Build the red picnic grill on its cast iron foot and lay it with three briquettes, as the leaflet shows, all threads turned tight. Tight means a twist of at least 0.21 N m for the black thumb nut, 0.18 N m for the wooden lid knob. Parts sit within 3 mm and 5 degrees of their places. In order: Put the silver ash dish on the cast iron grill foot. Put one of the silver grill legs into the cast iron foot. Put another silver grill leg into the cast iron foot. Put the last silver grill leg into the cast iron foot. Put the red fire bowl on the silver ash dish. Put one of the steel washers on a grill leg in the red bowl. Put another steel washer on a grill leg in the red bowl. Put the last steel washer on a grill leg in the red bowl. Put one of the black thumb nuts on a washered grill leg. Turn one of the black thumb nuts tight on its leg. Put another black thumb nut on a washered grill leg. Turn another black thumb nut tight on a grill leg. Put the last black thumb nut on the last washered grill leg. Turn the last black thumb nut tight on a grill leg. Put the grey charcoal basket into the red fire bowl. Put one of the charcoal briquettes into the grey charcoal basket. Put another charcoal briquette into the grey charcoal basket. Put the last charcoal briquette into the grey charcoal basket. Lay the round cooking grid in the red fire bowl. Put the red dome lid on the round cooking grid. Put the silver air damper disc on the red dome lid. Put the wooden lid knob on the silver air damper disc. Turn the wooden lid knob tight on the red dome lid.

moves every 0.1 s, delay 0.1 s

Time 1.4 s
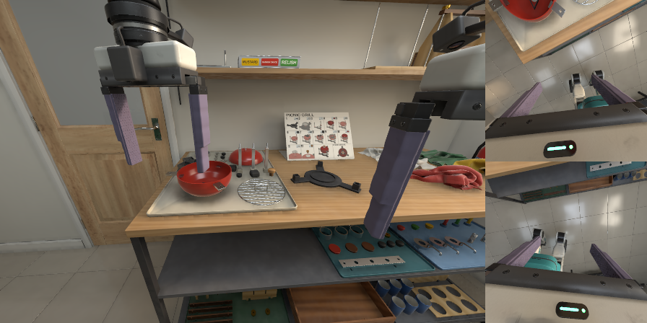C522 R552536283500600500598500478128e602486230 L463528316500600500598500478128e406484272 E514522

hold
R500498500 L500498500
R500494500e500494500 L500494500e500494500
R500488500e500487500 L500489500e500487500
R500483500e500482500 L500483500e499482500
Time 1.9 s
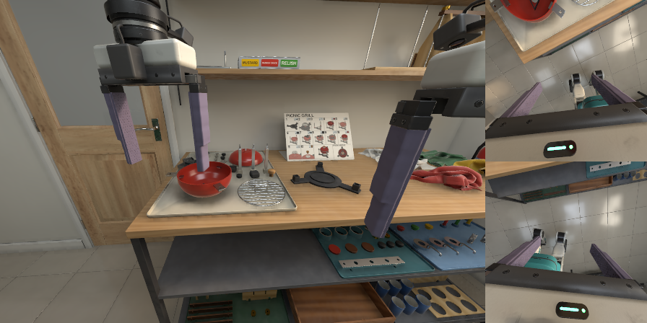C522 R552535283500600500598500478128e602486230 L463528316500600500598500478128e406484272 E514522

R500479500e500480500 L500478500e500480500
R500475500e499479500 L500474500e502479500
R500477500e499480500 L500477500e501480500
R500480500e500480500 L500480500e500480500
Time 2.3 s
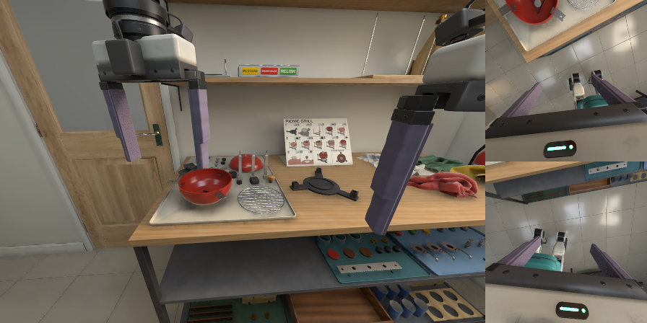C522 R552534283500600500597500478128e601486230 L463526316500600500598500478128e407483272 E514522

R500481500e500480500 L500481500e500480500
R500480500e500480500 L500480500e500480500
R500479500e500480500 L500480500e500480500
R500479500e500480500 L500480500e500480500
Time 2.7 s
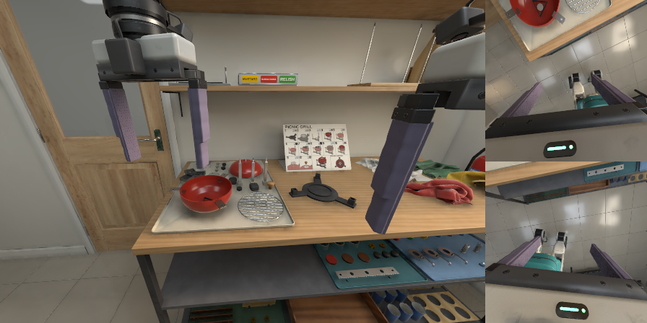C522 R552534283500600500597500478128e601486230 L463526316500600500598500478128e407484272 E514522

R500482500e500481500 L500481500e500480500
R500482500e500481500 L500481500e500481500
R500481500e500481500 L500481500e500481500
R500481500e500481500 L500482500e500481500
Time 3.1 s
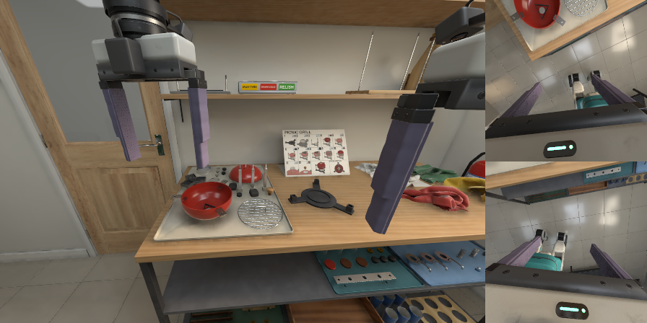C522 R552534283500600500597500478128e601486230 L463526316500600500598500478128e407483272 E514522

R500482500e501481500 L500482500e500481500
R500481500e500481500 L500481500e500481500
R500481500e500481500 L500481500e500481500
R500481500e500481500 L500481500e500481500
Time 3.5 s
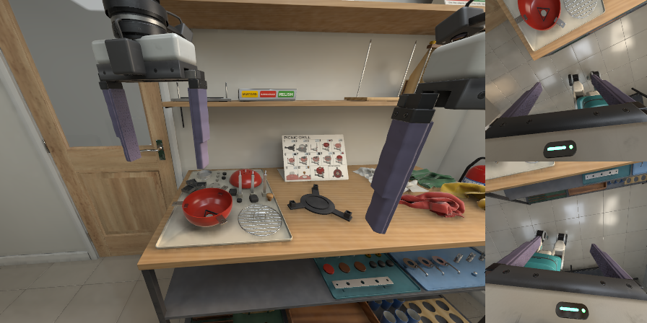C522 R552534283500600500597500478128e601486230 L463526316500600500598500478128e407483272 E514522

R500484500e501481500 L500484500e499481500
R500490500e502484500 L500490500e497484501
R500496500 L500496500e498492501
hold
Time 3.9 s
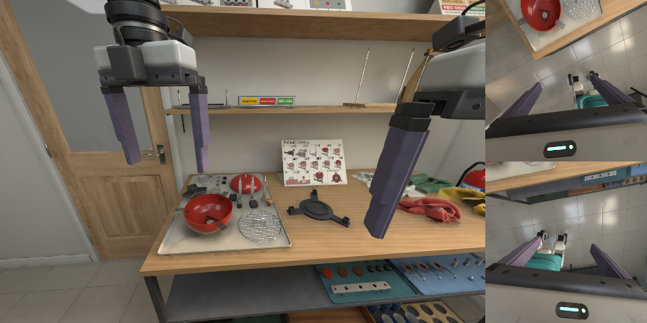C522 R552536283500600500598500478128e602486230 L463529316500600500598500478128e406484272 E514522

L500499501
hold
hold
hold
L500501500
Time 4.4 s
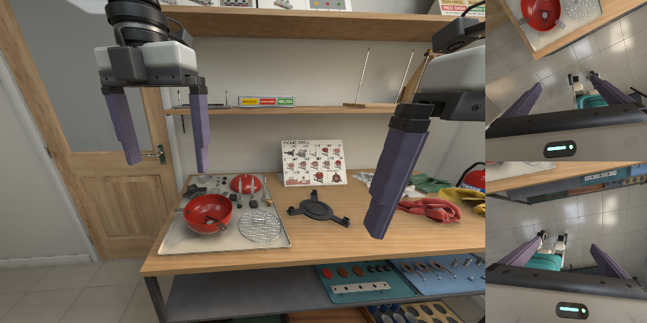C522 R552536283500600500598500478128e602486230 L463528316500600500598500478128e406484272 E514522

L498503501
L496507504499501499500e492508506
L494512506499501497500e487515511
L491516508499501496500e483519512
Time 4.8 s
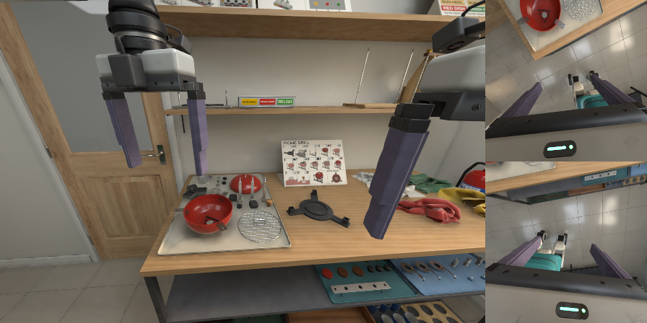C522 R552536283500600500598500478128e602486230 L461531317502600499597498477128e403487275 E514522

L488520510499501496500e480524513
L486523511500500496500e477529514
L483526512500499495500e474534512
L480528514501498494500e471538509
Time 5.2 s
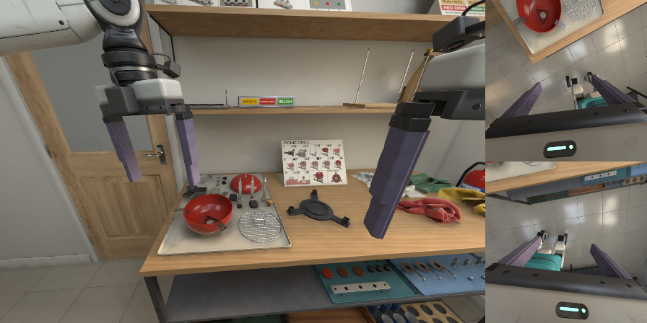C522 R552536283500600500598500478128e602486230 L455542322509600499597491477128e393500280 E514522

L476530514502496493500e469542504
L472532513503494494500e469545498
L468533513504492495500e469547492
L463532512505490495500e470544484
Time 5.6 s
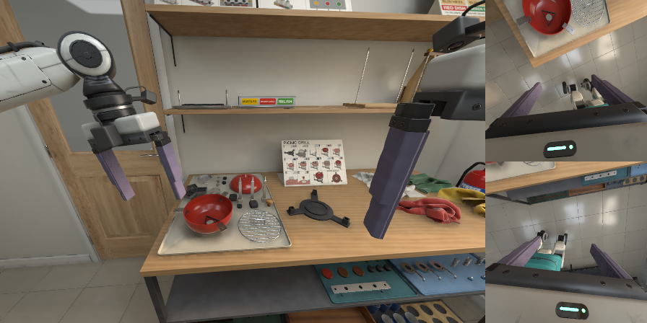C522 R552536283500600500598500478128e602486230 L443556328518598505597482485128e379520280 E514522

L458530510506488497500e471540476
L453528507507486499500e474538471
L449526504507484501500e476535466
L446523500507484503500
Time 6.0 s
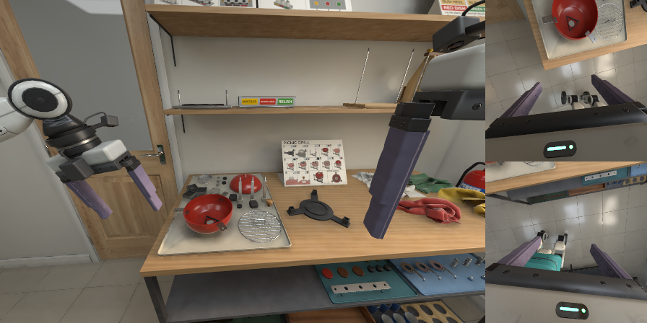C522 R552536283500600500598500478128e602486230 L422569331519596519598480504128e367538266 E514522

L445519495507484506500
L445514491506484507500
Re500500500 L447509489506485508500e491509462
L452505488505487509500e493504464
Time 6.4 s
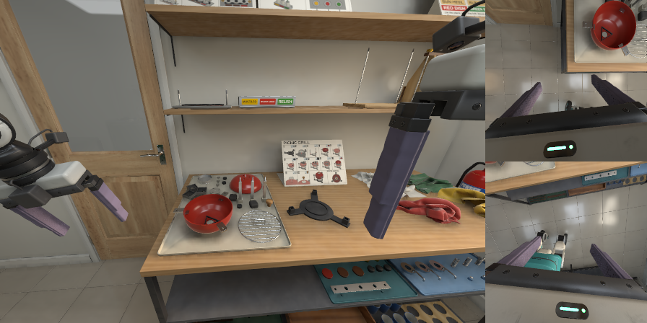C522 R552536283500600500598500478128e602486230 L397576328503595532596488526128e361545248 E514522

Re499499500 L457502487504488509500e496500468
L464499487504490508500e498500474
L472499488503492507500e498499479
L480498492502495505500e499498485
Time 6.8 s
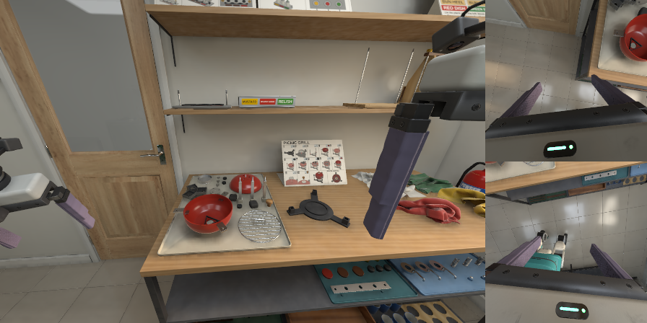C522 R552536283500600500598500478128e602486230 L380576321485592537591498542128e360545236 E514522

L488499495501497503500e500498493
L495499498e500499498
Le500500501
hold
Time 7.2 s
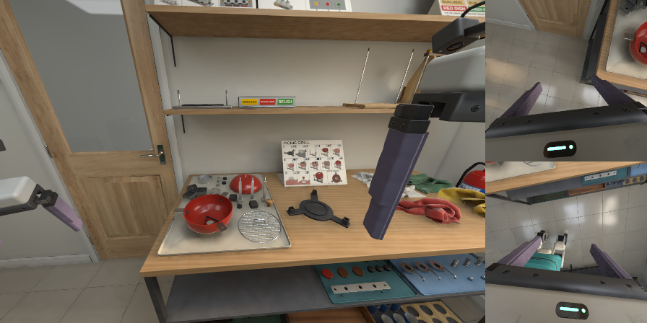C522 R552536283500600500597500478128e602486230 L378576320483591537590500543128e360545233 E514522

hold
hold
B500500494
B500500481
B500500465
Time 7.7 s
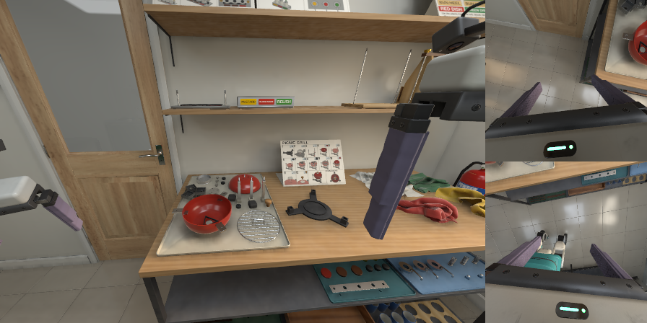C522 R552536283500600500598500478128e602486230 L378576320483591537590499543128e360545234 E514522

R501500499 L501500501 B500500451
L502500501 B500500441
B500500435
R501500500 B500500432
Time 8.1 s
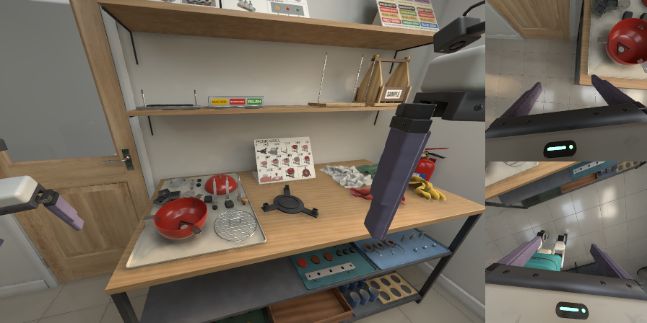C522 R552536283500600500597500478128e602486230 L378576321483591537590500543128e360545234 E514522

B500500433
B500500439
B500500448
B500500460
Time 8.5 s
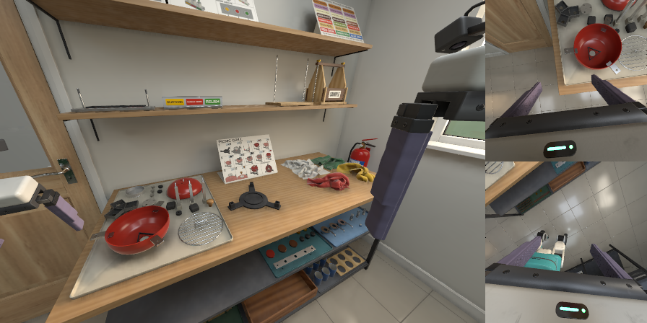C522 R552536283500600500597500478128e602487230 L378576321483591537590500543128e360545234 E514522

R499500500 L499500500 B500500475
L499500499 B501500490
R498500501 L498500499500500500500 B505500498
R499500501 B514500498
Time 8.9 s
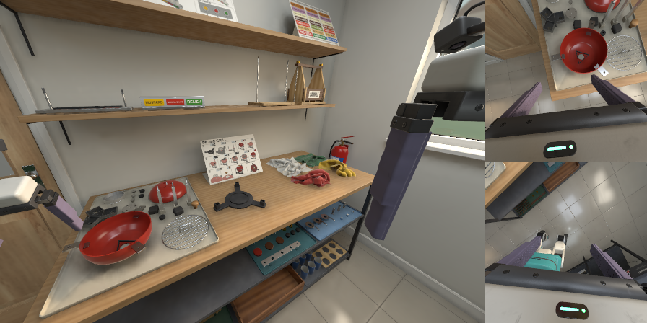C522 R552536283500600500598500478128e602486230 L378575321483591537590500543128e360545234 E514522

B525500494
B535500491
B543499489
B550499487
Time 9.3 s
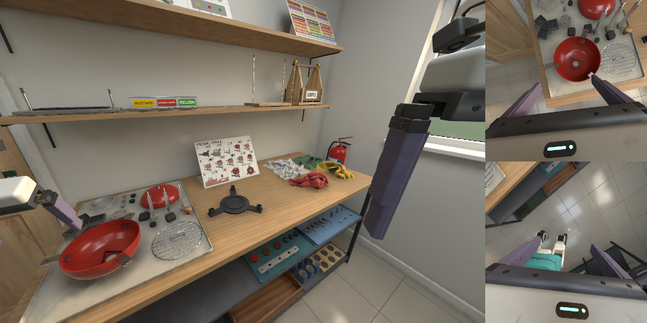C522 R552536283500600500598500478128e602486230 L378575321483591537590500543128e360545234 E514522

B556499485
B561499484
B564499483
B566499483
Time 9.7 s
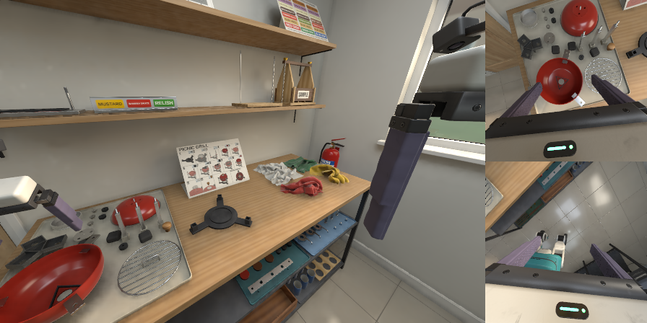C522 R552536283500600500598500478128e602486230 L378576321483591537590500543128e360545234 E514522

B565499483
B564499483
L500500499 B561499484
B556499485
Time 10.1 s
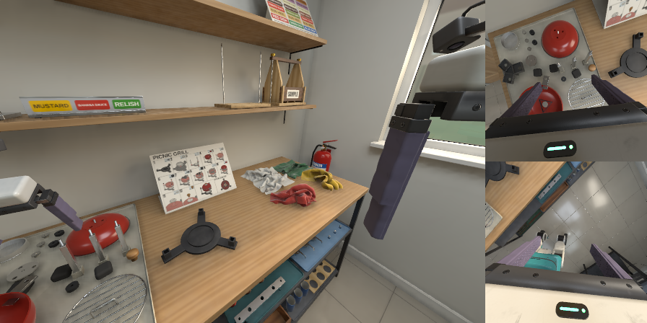C522 R552536283500600500598500478128e602486230 L378576320483591537590500543128e360545234 E514522

B549500487
B542500489
B534500491
B525500493
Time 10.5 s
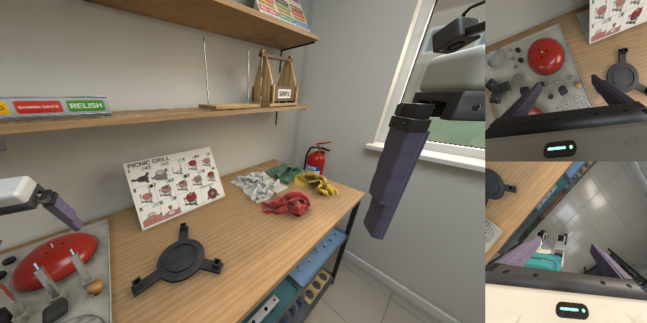C522 R552536283500600500598500478128e602486230 L378576320483592536590500543128e360545233 E514522

B514500496
B505500499
hold
hold
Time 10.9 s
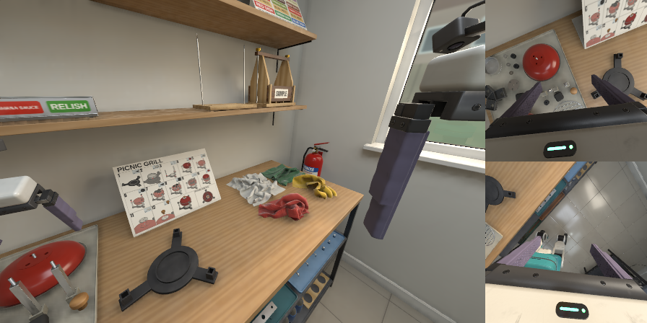C522 R552536283500600500598500478128e602486230 L378576320483591537590500543128e360545234 E514522

hold
hold
hold
hold
E510502
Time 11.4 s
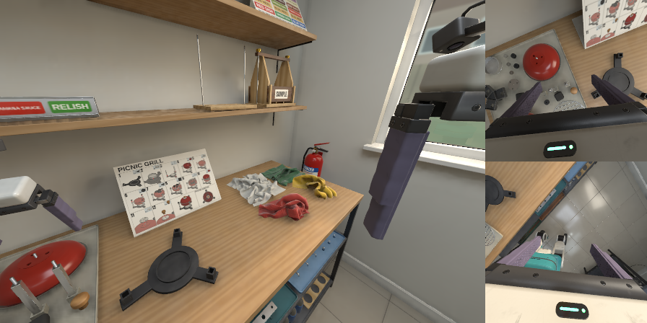C522 R552536283500600500598500478128e602486230 L378576320483591537590500543128e360545234 E514522

E536508
E569515
E597521
E609523
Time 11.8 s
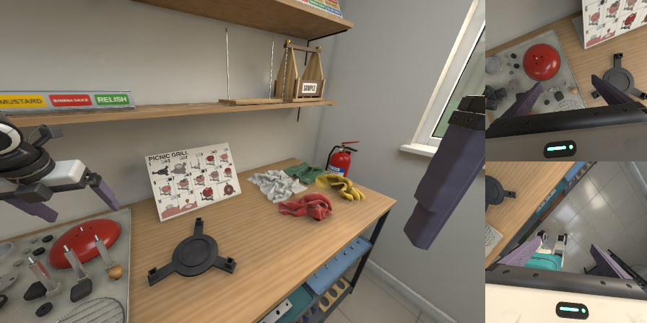C525 R564535269500600500589500455128e600485205 L404574347492591540598500520128e366544267 E528525

E602522
E576516
hold
hold
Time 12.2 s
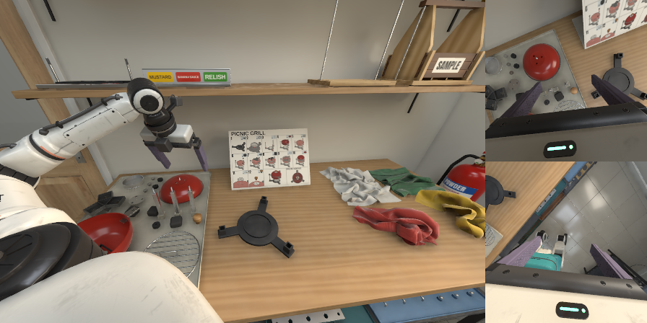C530 R574533242500600500567500426128e585483170 L453573373507591540599500483128e389542312 E549530

hold
hold
hold
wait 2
L495495504501497500488
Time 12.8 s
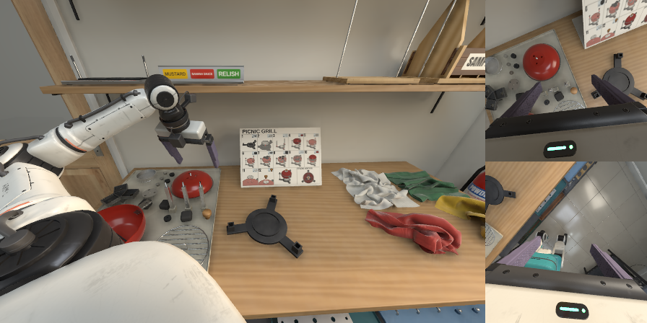C530 R574533241500600500565500424128e583483168 L456572374508591540598500481128e391542315 E550530

L487492509503494500500
L477501516504492499500
L467513523505491499500
L461518527506490500500
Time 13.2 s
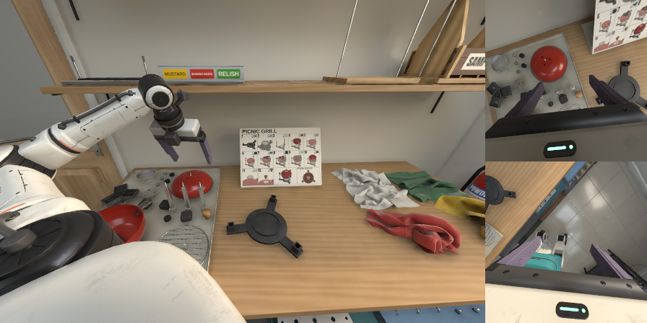C530 R574533241500600500565500424128e583483168 L447573381504589545600500493116e388542310 E550530

Re500500500 L460518528506490500500e489504481
L460518527506490500500e492504483
L460519527506490500500e494501487
L459519527505489500500e496502490
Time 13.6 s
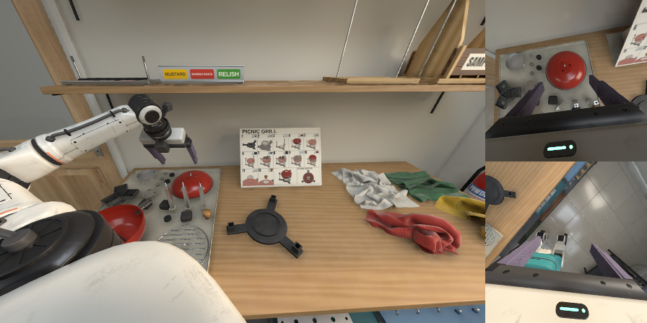C530 R574533241500600500565500424128e583483168 L428582393496585553600500508116e384543302 E550530

L459518528506489501500
L460518528506490501500
L459518527506490501500
L459518527506489502500
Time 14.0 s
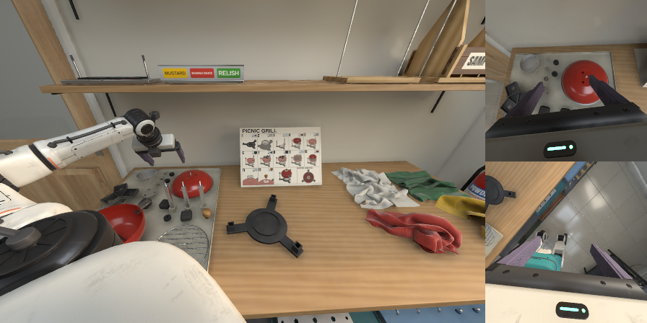C530 R574532241500600500565500424128e583483168 L410590405486580558597500524116e383542300 E550530

L459518527505489502500e504503506
L460518527505489502500e505504510
L460519527506490502500e506502512
L460519527506490502500e508502515
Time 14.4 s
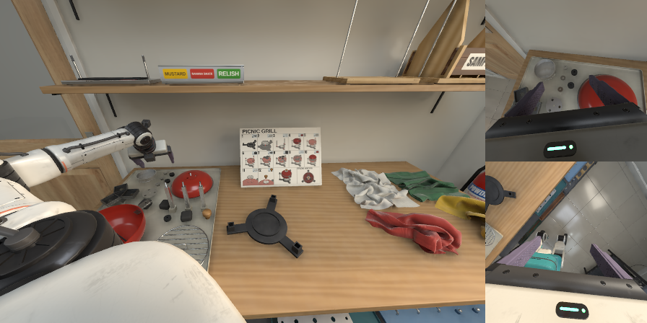C530 R574532241500600500565500424128e583483168 L391598417474575561592500540116e385543305 E550530

L460518527505489502500e511503519
L460518527505489503500
L460518527505490503500
L463520524505490503500
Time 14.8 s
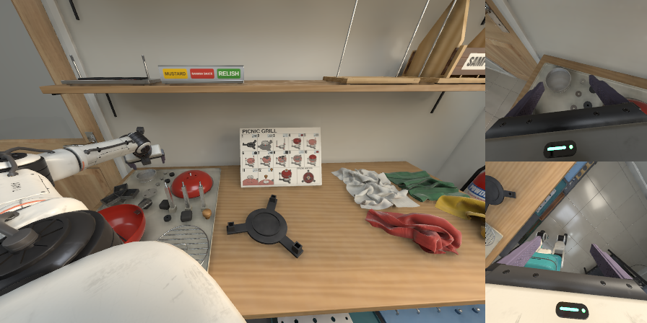C530 R574533241500600500565500424128e583483168 L372607428461569560584500554116e391544314 E550530

L468520521505491503500
L478517516504493502500
L487513510502495501500
L494507505501497501500
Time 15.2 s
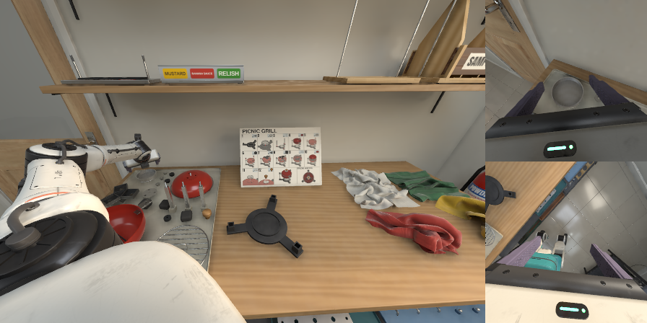C530 R574533241500600500565500424128e583483168 L361615435452565559578500563116e400544325 E550530

hold
hold
hold
L501507499
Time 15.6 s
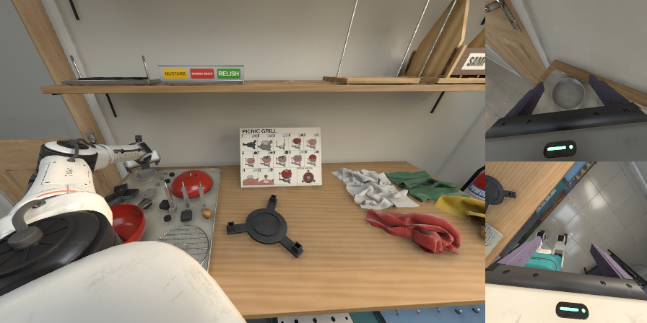C530 R574533241500600500565500424128e583483168 L361616435451564559577500564116e401544326 E550530

L502514498
L502519498
L502521499
L500518500500500499500
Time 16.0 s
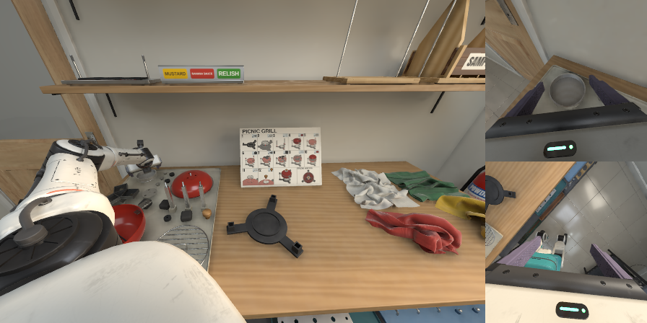C530 R574533241500600500565500424128e583483168 L361623435451564559577500564116e404545329 E550530

L500513500
L500507499
hold
hold
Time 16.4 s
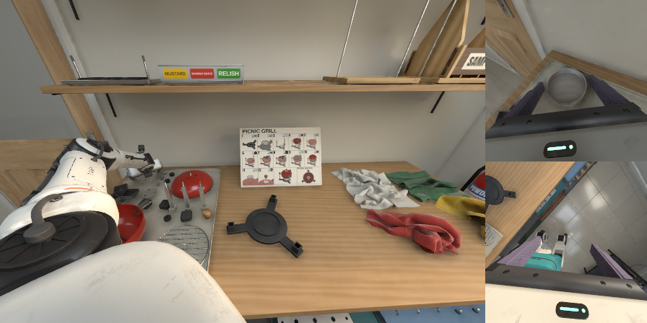C530 R574533241500600500565500424128e583483168 L361627435452564559577499564116e406545331 E550530

L501500500500500500472
hold
hold
hold
hold
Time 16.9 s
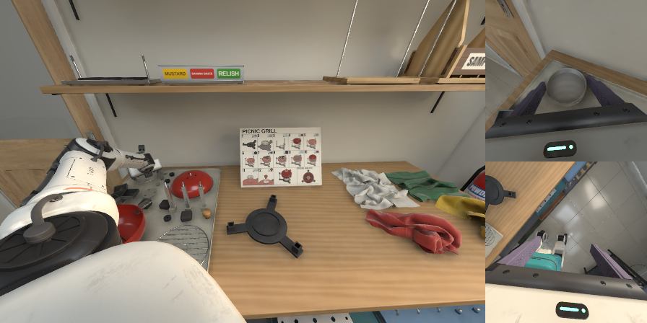C530 R574533241500600500565500424128e583483168 L361627435452564559577499564099e406545331 E550530

hold
L500499500
L500490500500502500500
L501478500500504500500e482494486
L505465500500509500500e473491477
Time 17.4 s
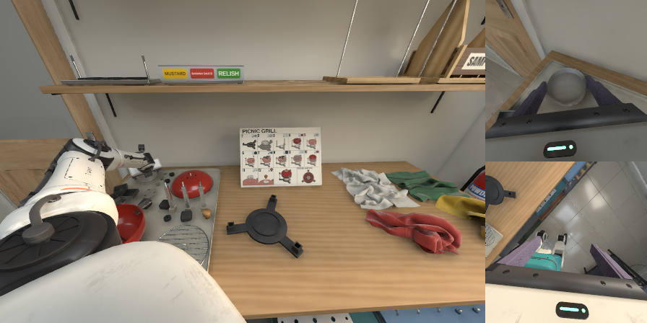C530 R574533241500600500565500424128e583483168 L361624435453565560578500562099e402544327 E550530

L511458500500515500500e469491470
L518460497500518500500e471493468
Re500501500 L528467494501518500500e477493470
L538477491501518500500e482494473
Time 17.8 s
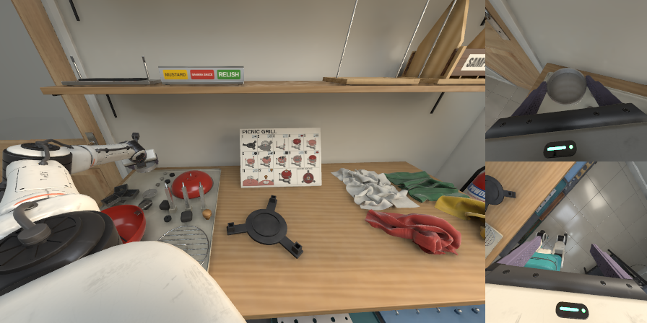C530 R574533241500600500565500424128e584484168 L368607434467565569590500543099e390541314 E550530

L546486488500519500500
L551494486500518500500
L554500484500517500500
L555502484500517499500
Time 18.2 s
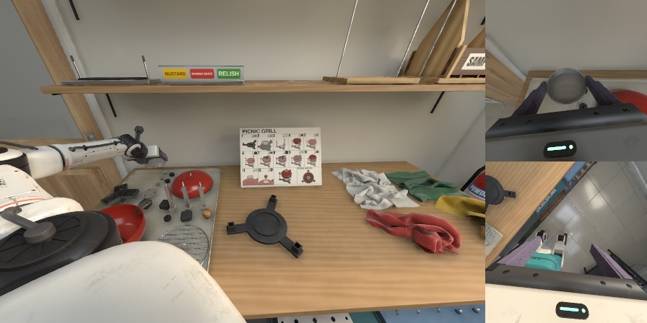C530 R574533241500600500565500424128e583483168 L389601428487564576599500517099e385538305 E550530

L555502483500517499500
L556502483499517499500e497500494
L555502482499517500500
L555502481500517500500
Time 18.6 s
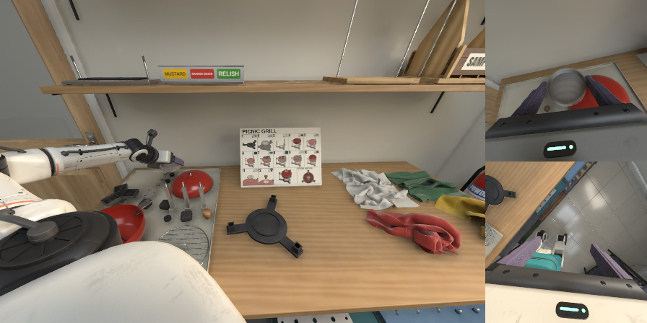C530 R574533241500600500565500424128e583483168 L414602421507564576600500491099e384538302 E550530

L554502480500517500500
L553501479499517499500
L553501477499517499500e501498502
L552501475500517500500
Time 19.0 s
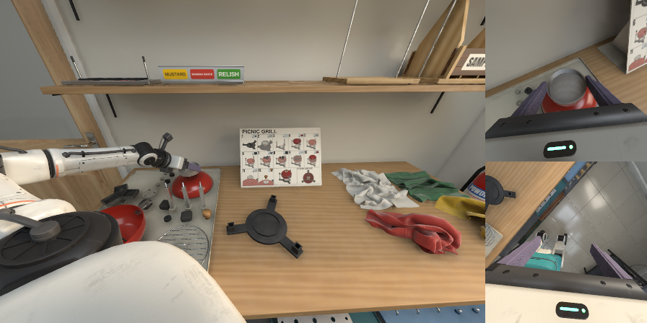C530 R574533241500600500565500424128e583483168 L438602412527565572594500465099e384536302 E550530

L551501473500517500500
L549501471500517500500
L549501470500517499500
L548500469500517499500e503501506
